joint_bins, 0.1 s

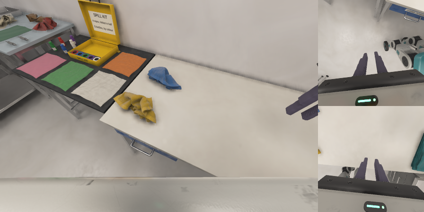R joints 130 87 -105 122 -74 110 -115, 314 -392 1083, 0 0 -100, -46 -89 0, 26. L joints 84 123 -67 133 105 -100 10, 191 469 1042, 0 0 -100, -4 -100 0, 26. Torso joints 392. Base. Head 0 54. Camera 143 1 1351, 58 0 -81, 0 -100 0

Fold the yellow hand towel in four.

128 129 128 129 128 129 128 52 128 127 128 128 128 128 128 53 128 128 128 119 128 128
